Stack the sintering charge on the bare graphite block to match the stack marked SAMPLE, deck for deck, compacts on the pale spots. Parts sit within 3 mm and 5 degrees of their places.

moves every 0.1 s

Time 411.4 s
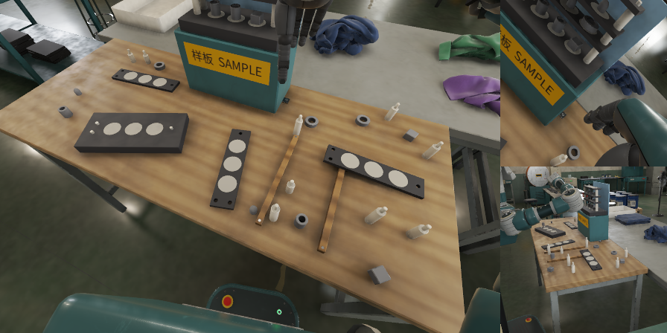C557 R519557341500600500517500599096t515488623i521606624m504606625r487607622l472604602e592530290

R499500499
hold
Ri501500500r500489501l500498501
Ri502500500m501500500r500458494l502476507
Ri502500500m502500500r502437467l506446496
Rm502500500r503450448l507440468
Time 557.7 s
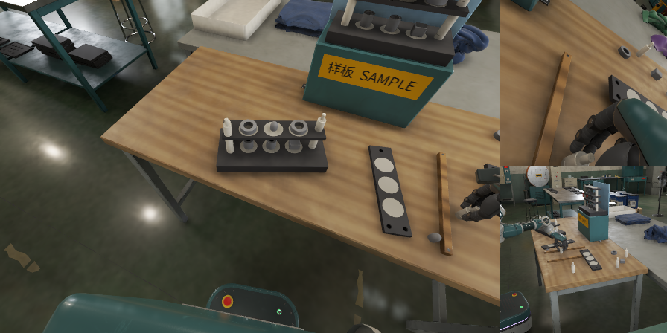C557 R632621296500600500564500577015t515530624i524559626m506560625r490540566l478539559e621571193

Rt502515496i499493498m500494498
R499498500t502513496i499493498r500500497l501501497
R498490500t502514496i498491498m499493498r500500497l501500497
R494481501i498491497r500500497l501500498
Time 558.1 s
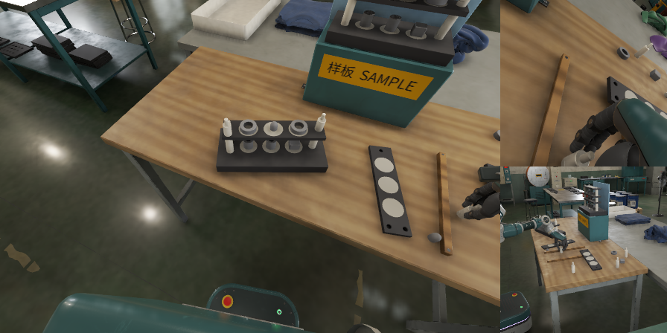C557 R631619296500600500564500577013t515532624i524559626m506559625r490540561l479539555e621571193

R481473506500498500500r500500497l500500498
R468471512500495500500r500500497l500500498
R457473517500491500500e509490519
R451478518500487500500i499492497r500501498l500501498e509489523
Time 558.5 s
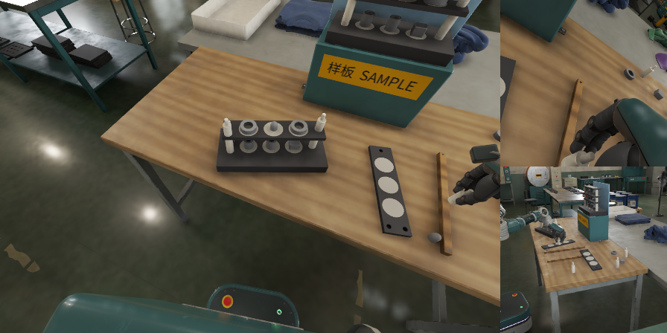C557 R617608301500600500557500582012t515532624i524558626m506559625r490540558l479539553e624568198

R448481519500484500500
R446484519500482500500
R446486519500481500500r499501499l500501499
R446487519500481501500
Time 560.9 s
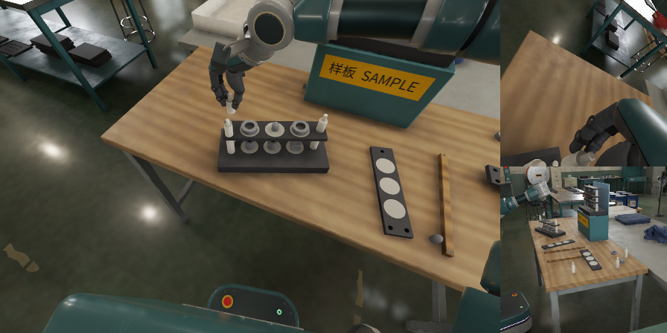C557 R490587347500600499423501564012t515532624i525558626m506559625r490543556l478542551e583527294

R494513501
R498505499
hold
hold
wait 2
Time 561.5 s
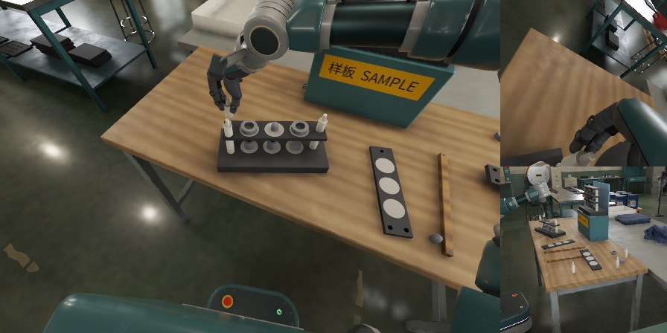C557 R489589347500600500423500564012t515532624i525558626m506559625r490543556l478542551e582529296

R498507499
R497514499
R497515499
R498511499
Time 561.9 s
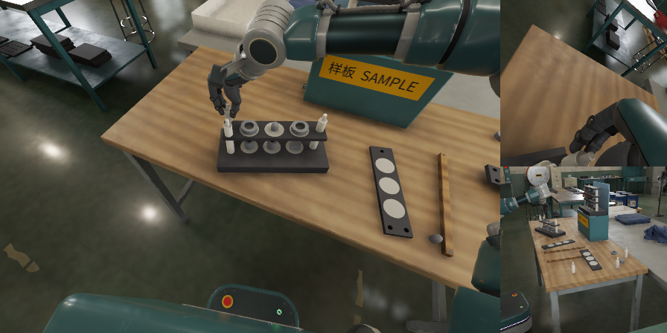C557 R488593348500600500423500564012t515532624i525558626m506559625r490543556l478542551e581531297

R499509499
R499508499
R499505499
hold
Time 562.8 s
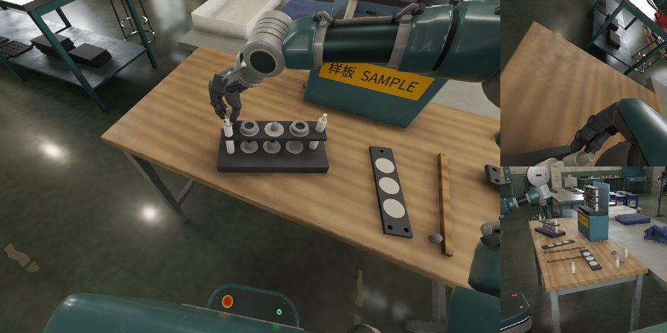C557 R488597348500600500423500564014t515530624i524559625m506559625r490543556l478542551e581533297

R499500499t500499500i500502500m500502500
R499497499t500498500i500502500m500503500
R499489499t500495500i500507500m500507501r500499501l500499501
R500480499t500490500i500512500m500511501r500499502l501497503e501490496
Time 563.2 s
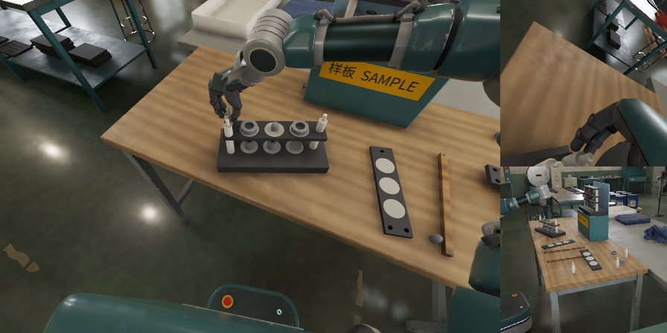C557 R488595347500600500423500564021t515527624i524562626m506563625r490543556l478542551e581532297

R505467498t500486500i500516500m500515500r500498506l501498505e506484491
R512458497500502500500t500484500i500517500m500517500r500499504l500499503
R526458494500504501500t500483500i499517500m501518500l500501504
R539466491499506501500t500487500i499513500m501513500r500498503l500500503
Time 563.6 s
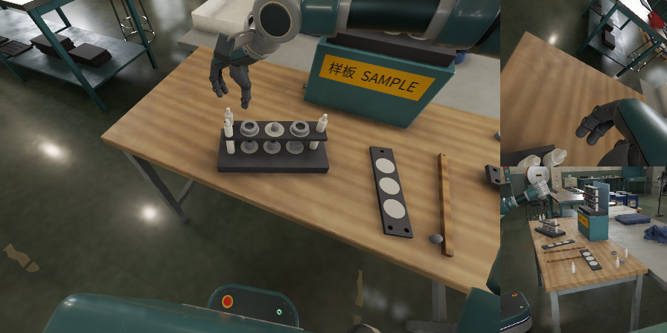C557 R494580346500600500425500566060t515509625i524583626m506584626r490541561l478540556e587525291

R549479489499508500500t500493500e536495471
R552490488499509500500r500499503l500500502e537498468
R553500488499510500500m500501500e538504466
R554506488499511500500l501500501e537509465
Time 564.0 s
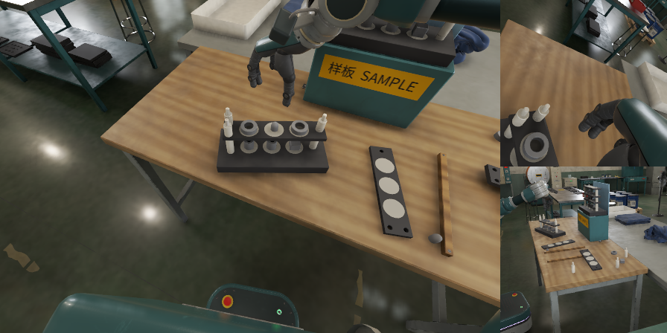C557 R516575342499600500434499575074t515502625i523591626m507591626r490539564l478540559e602525278

R554509488500511500500r500501501e534512464
R553510488500511500500r500501501e532514463
R553511488499511500500r500501501l500499501e529516463
R553511488499511500500e526518462
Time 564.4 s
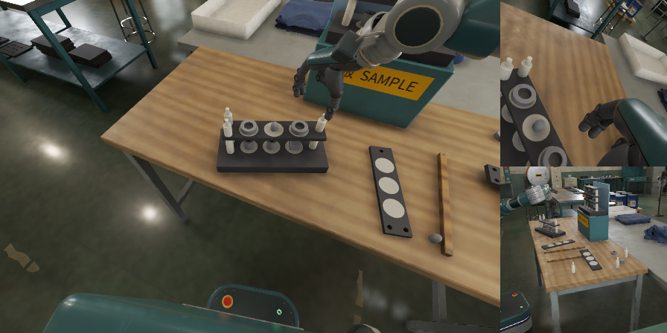C557 R539579338498600499447499585074t515502625i523591626m507591626r490540566l479540559e615530263

R553510488499511500500e524520461
R553510488499511500500e521519460
R553510488500511500500
R553510488500511500500
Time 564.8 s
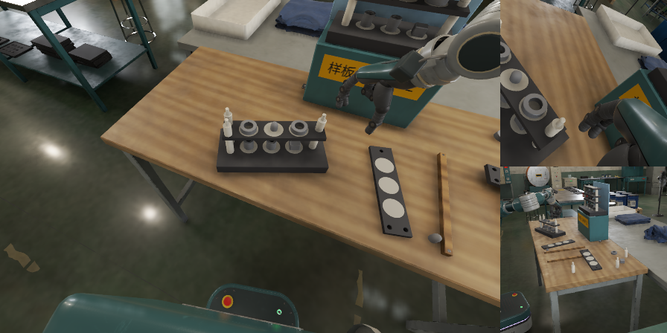C557 R562583334497600500462499592074t515502625i523591626m507591626r490540566l479539560e624538246

R553511488499511500500
R553510489499512500500
R553510488500511500500
R553510488500511500500
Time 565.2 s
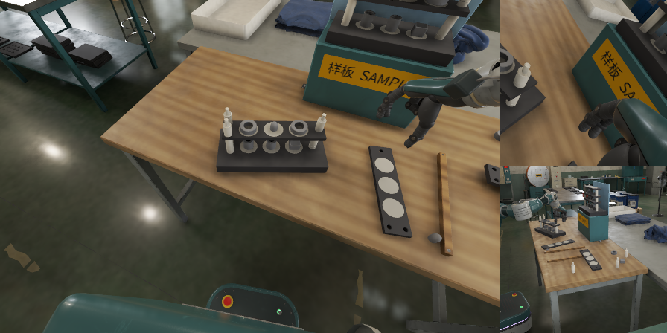C557 R585588330496600500477499597074t515502625i523591626m507591626r490540566l479539560e628547231

R554511488499511500500
R553510489499511500500
R553510489500511500500
R553510488500512500500
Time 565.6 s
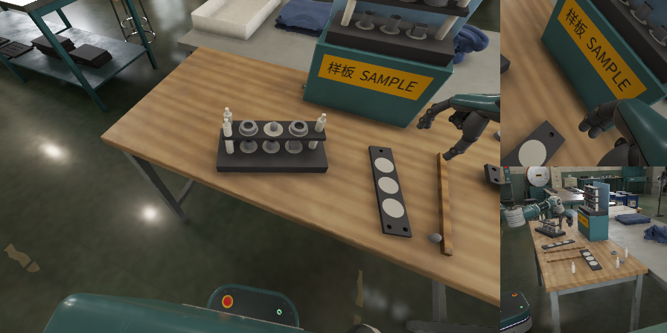C557 R608592325495600500493500600074t515502625i523591626m507591626r490540566l479539560e629554220

R553510488500512500500
R553510488500511500500
R554510488500511500500
R554510489500511500500
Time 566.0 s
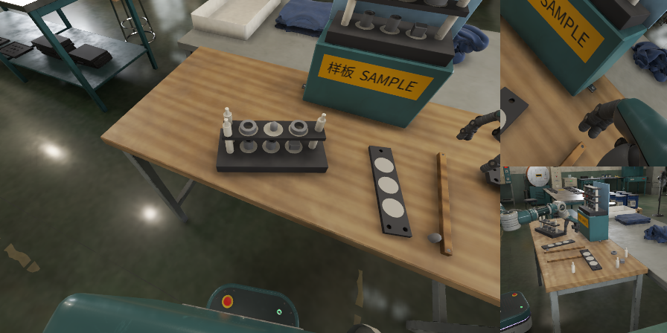C557 R628596321494600501508500600074t515502625i523591626m507591626r490540566l479539560e628557214

R553510489500511500500
R553510489500511500500
R553510488500512500500
R553510488501511500500
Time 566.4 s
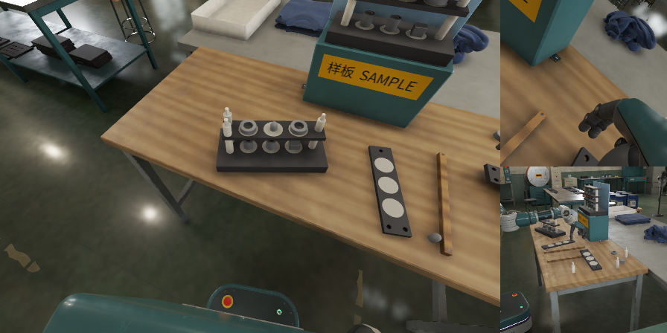C557 R654602317492600502526500597074t515502625i523591626m507591626r490540566l479539560e628558213

R553511488501510500500
R553512488500508500500
R551513489500506499500
R547515490500504499500
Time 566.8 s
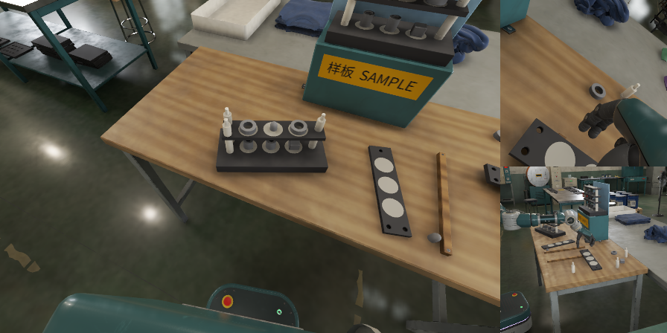C557 R677607312492600503537500593074t515502625i523591626m507591626r490540566l479539560e628557217

R535515492
R522513494500501499500
R509507497
R501502498
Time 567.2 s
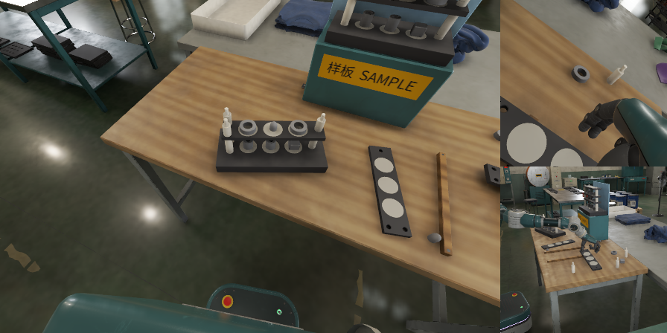C557 R688613310492600503539500592074t515502625i523591626m507591626r490540566l479539560e628556224

hold
R498499499
R499501499501501500500
R500511499502501499500
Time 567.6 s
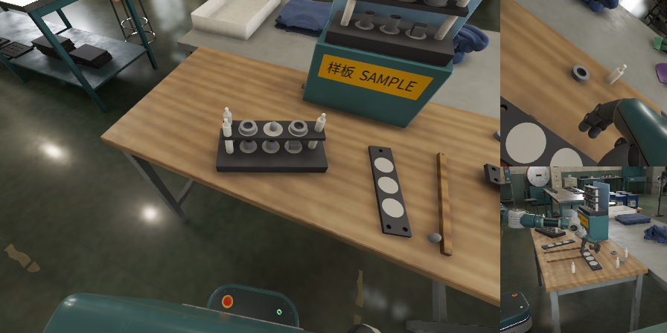C557 R688613310493600503540500592074t515502625i523591626m507591626r490540566l479539560e629556224

R501522498502502498500
R500524498
R499520498501501499500
R498511499
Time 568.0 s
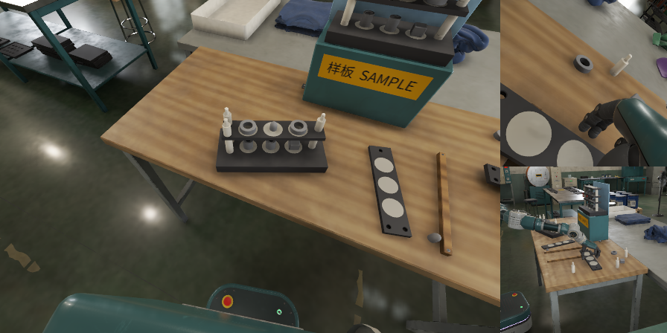C557 R689623310494600505541497591074t515502625i523591626m507591626r490540566l479539560e628558224

hold
hold
hold
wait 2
R497498498
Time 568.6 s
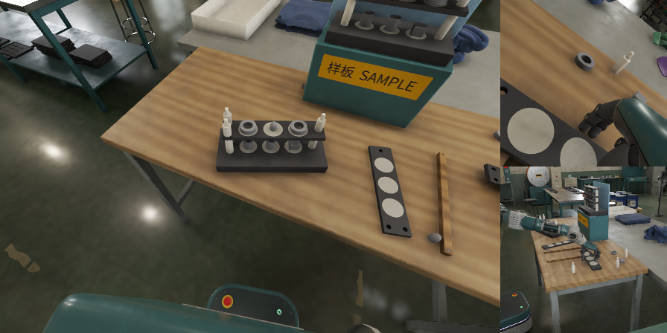C557 R689624310495600506542497591074t515502625i523591626m507591626r490540566l479539560e629558224

hold
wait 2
Rt500501500i500499500m500497500
Rt500504500i500496500m500495500
hold
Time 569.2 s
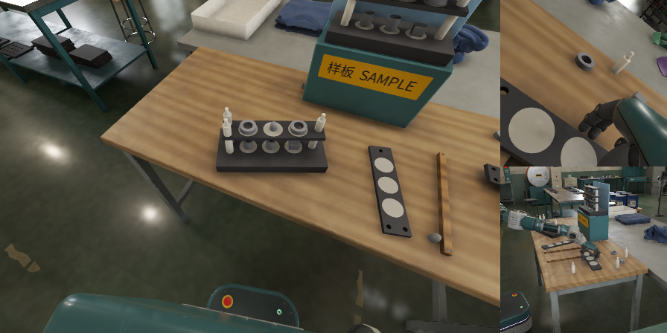C557 R689624310495600506542497591071t515503625i523589626m507588626r490540566l479539560e629558224

Rt500504500i500496500m500495500
Rt500503500i500496500m500495500
Rt500503500i500496500m500495500
R498498499t500503500i500496500m500500499
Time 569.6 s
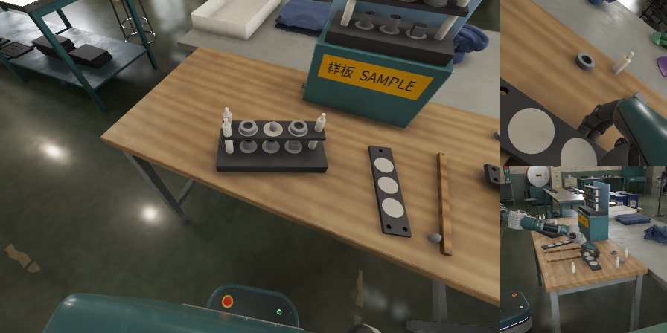C557 R689624310495600506542497591062t515508625i523584626m507584626r490540566l479539560e628558224

Rt500504500i500496500
Ri500496500m500502500
Rt500504500i500501500
Rt500510499i500495499m500494499r500500499l500500499
Rt501522497i499489499m499488498r500500497l501500497
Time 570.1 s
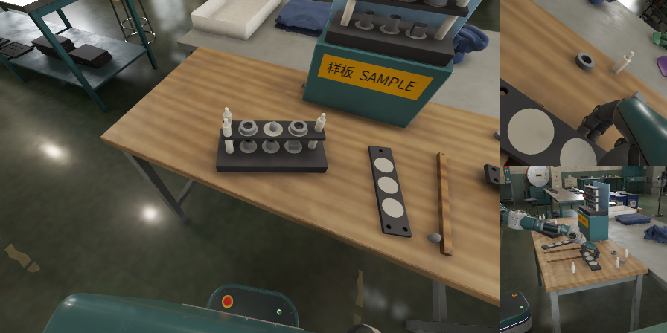C557 R689624310495600506542497591056t515512624i524583625m507583625r490540565l478539559e629558224

R498497499t502531494i499483498m499484497
R498488499i499483498r500500497l501501497
R496477500t502532493i499481497m500484497r500500497l501500497
R486465502r500500497l500500498
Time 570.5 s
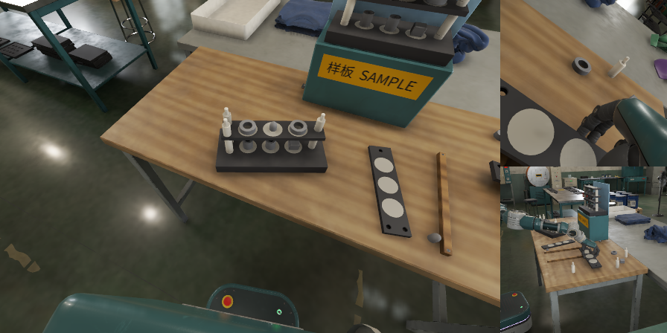C557 R688618310495600506542497591054t515512625i524581625m506582625r490540561l479539555e628558222

R474459505500499500500r500500497l500500498
R462460507500498499500
R453467509499497499500r500501497l500501498
R447475510499496500500
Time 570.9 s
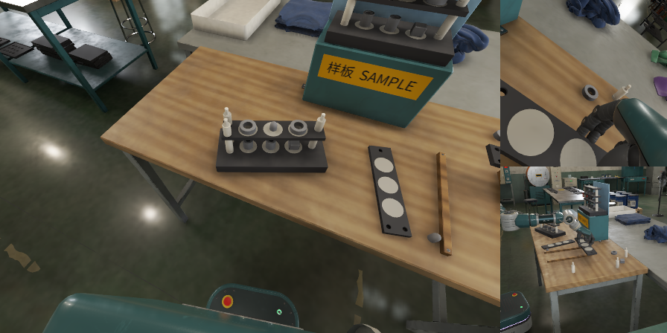C557 R672603313496600505539497592054t514512625i524581625m507581625r491541558l479540553e628557214

R445480512499496500500
R444484512500496500500t504533492r499501499l500501498
R443487511500496500500
R443488511499495500500
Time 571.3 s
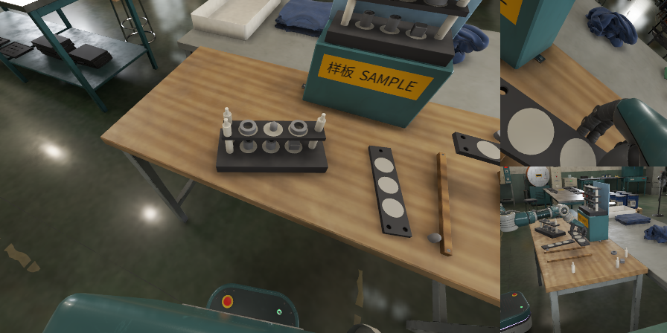C557 R649598318496600505533497594054t515512624i524581625m507581625r490542557l478541551e627557211

R443488511499495500500m499484496r500501499l500501499
R443488512500496500500
R443488511500496499500
R443488511499495499500
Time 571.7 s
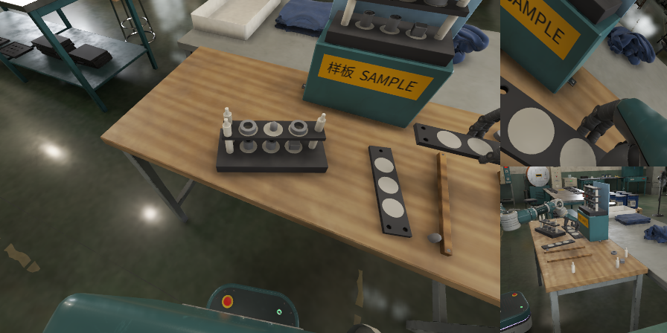C557 R625593323497600504527497596054t516512624i524581625m506581625r490542556l478542551e628557214

R443488512499495500500
R443488512500496500500
R443488511500496499500
R443488511500496499500
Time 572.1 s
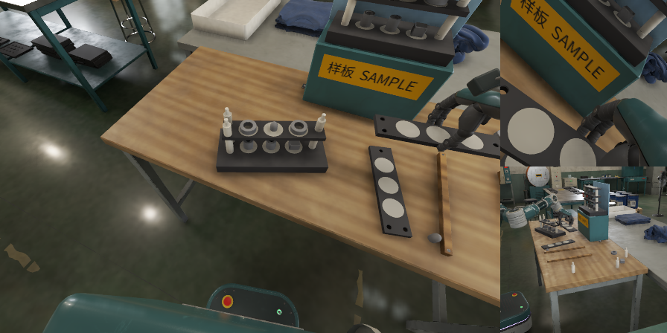C557 R602589327497600503521498598054t516512624i524581625m506581625r490542556l478542551e629555223

R444488511499496500500
R444488512499495500500e496479534
R443488512500495499500e493473537
R444486511500496499500
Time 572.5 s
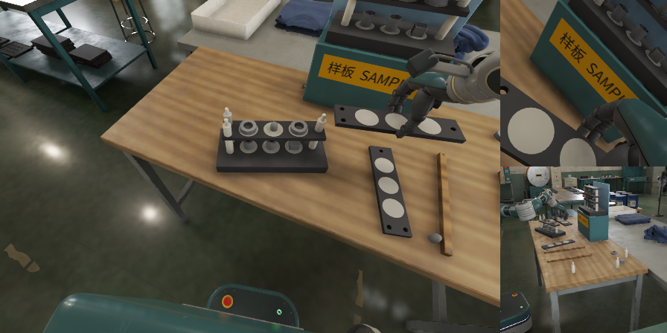C557 R578585332498600502514499599054t516512624i524581625m506581625r490542556l478542551e627547238

R443489510500496499500
R444488512500496499500
R443489512500495500500t502532493i498482497r500501500
R443488512500495500500e477481543
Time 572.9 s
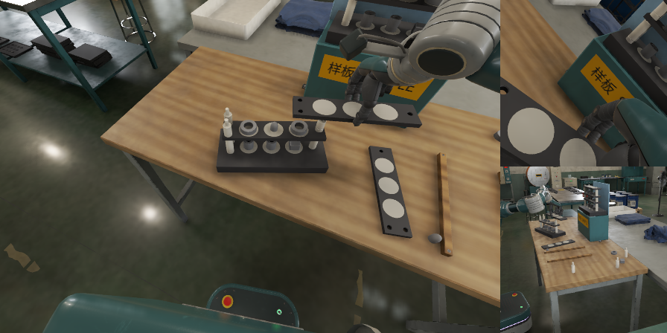C557 R555581337499600501508499600054t516512624i523581625m506581625r490543556l478542550e621541257

R443489511500496499500e473481543
R443489511500496499500e469482542
R443491511500497500500e466484540
R445492512500497500500
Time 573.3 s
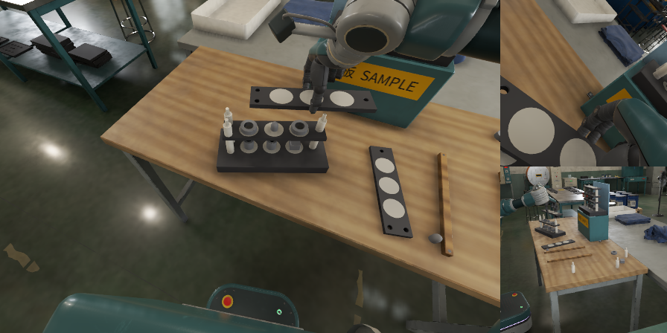C557 R532577342500600500503500600054t516512624i523581625m506581625r490543556l478542550e608532275

R448495511
R459501508501499500500
R472505505
R487505501
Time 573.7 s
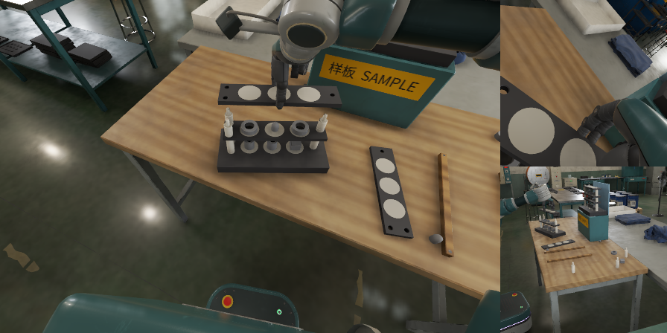C557 R518578344500600500502500600054t516512624i523581625m506581625r490543556l478542550e596530287

Rt501533492m500485496
hold
hold
hold
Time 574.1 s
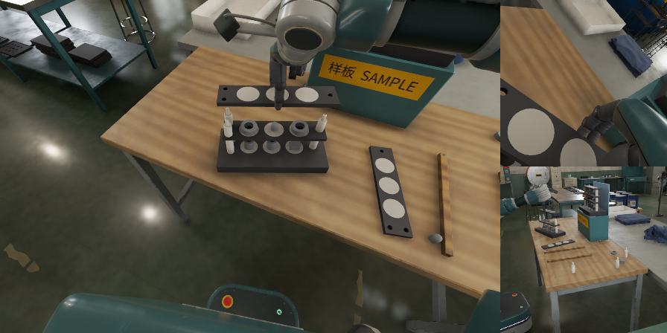C557 R517578345500600501502499600054t515512624i523581625m506581625r490543556l478542550e595531287

hold
hold
R499500499
hold
hold
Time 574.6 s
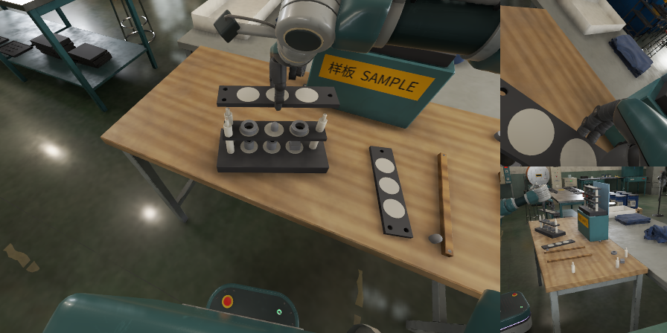C557 R517579345500600501501499600054t515512624i523581625m506581625r490543556l478542550e595531287

hold
R499506496
R499514494e502504500
R499518493
R500516495
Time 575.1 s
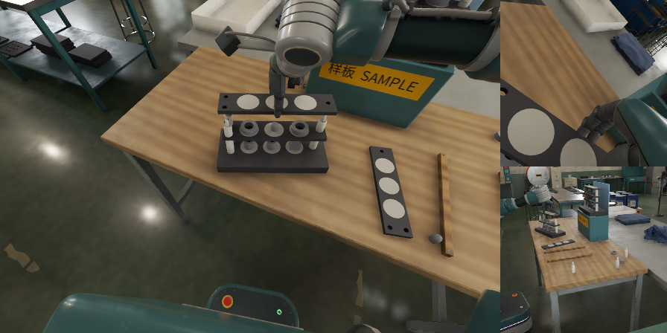C557 R517584343500600501501499600054t515512624i523581625m506581625r490543556l478542550e596532288

R499510496
hold
hold
R499498499500500499500
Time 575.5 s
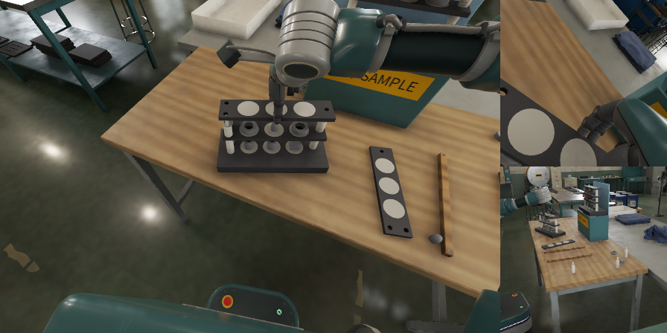C557 R517586342500600501501499600054t515512624i523581625m506581625r490543556l478542550e596534288

hold
hold
R499504500
R500509500501500500500
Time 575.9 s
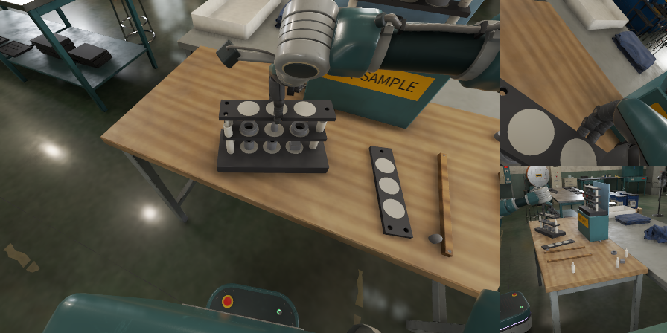C557 R517587343500600501501499600054t515512624i523581625m506581625r490543556l478542550e596534288

R500511499
R499509499
R498508499
R498507499
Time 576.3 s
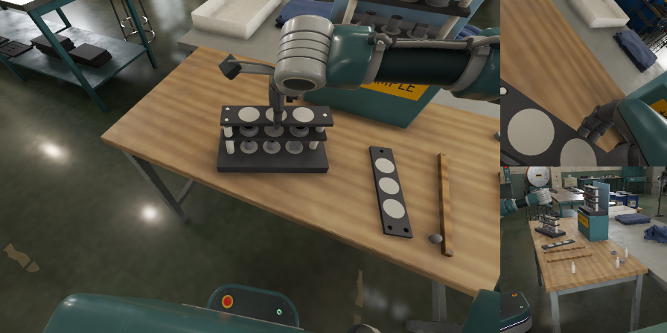C557 R517591343500600501502499600054t515512624i523581625m506581625r490543556l478542550e596536289

R499504499
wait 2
R499500499t502525496i499486499m500488498
R499501499t501509500i500495500m500496500
Rt500499500i500501500m500501500
R499500499t500499500i500501500m500501500
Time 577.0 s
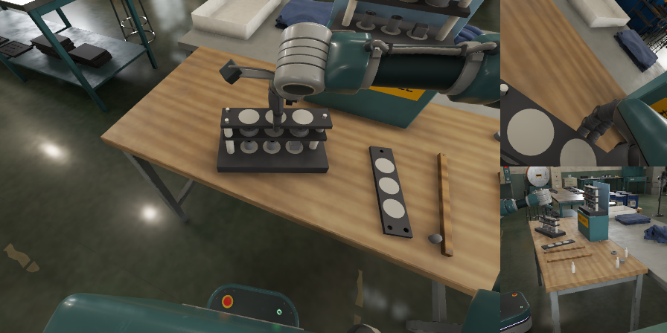C557 R517593343500600502502498600058t515510625i524582626m507583625r490543556l478542550e596537289

Rt500499500i500502500m500502500
R499497499t500498500i500502500m500502500
R500489498t500494500i500505500m500505500r500499501l500499501
R503481496t500492500i500508500m500508500r500500503l501497503e504489493
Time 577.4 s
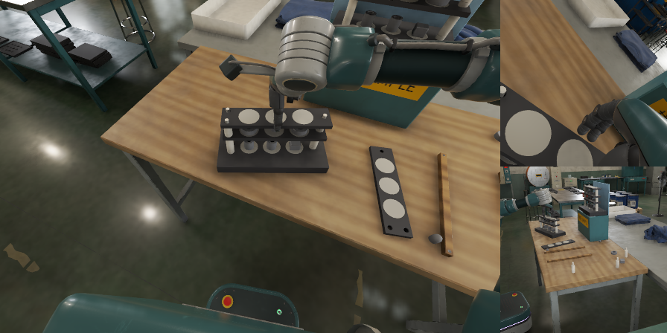C557 R518590342500600502502498600066t515506625i524587626m507587625r490542557l478541551e596536288

R516479487t500495500i500506500m500506500r500499504l500499504e516489482
R530482477500501500500i500502500m500502500r500497504l500500505e530494470
R542488470r500498505l501499505e537502461
R545495467499502500500r500499505l501499504e540506455
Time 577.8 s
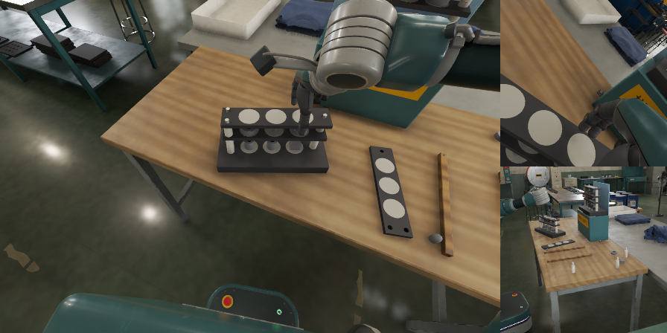C557 R532584333500600502503498600073t515503625i524591626m507591626r490540563l479539557e607534277

R546500467499502500500t500501500l501499503
R545502467499502500500r500500502
R545504467499503500500
R545505467r500500501
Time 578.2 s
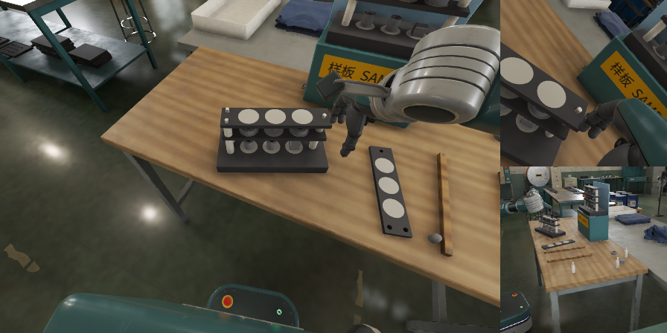C557 R551585320499600501507499600073t515503625i524590626m507591626r490540565l479539559e621540256

R546505467499502499500
R546505466499502499500
R545505466499503500500
R545505467
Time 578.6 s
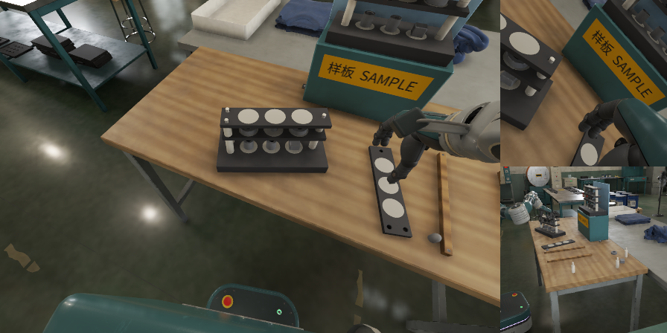C557 R571587307500600501510499599072t515503625i524590626m507591626r490540566l479539560e629550228

R545505468500502500500
R545506468499502500500e489531432
R545510467499503500500
R544514468
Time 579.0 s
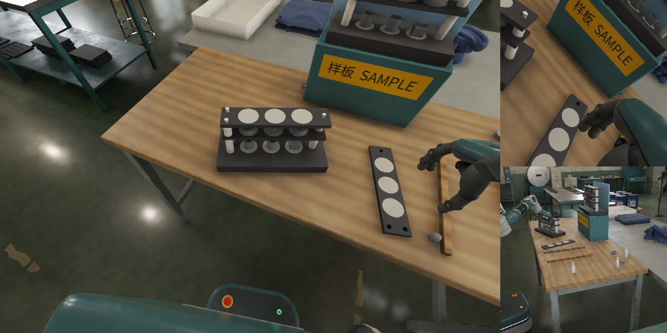C557 R591591294500600501513499599072t515503625i524590626m507591626r490540566l479539560e625563200

R541521470499502500500
R538527473500503500500e473521452
R531536478e474517461
R523541483e478510471
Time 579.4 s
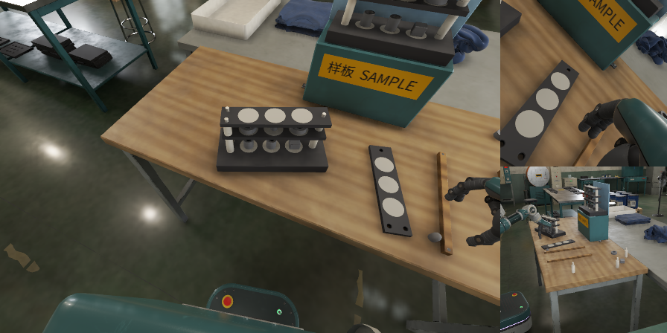C557 R606603284499600501516499599072t515503625i524590626m507591626r490540566l479539560e614571180

R512538491499501499500e487504482
R504529496e493502491
R500515499
R499505500
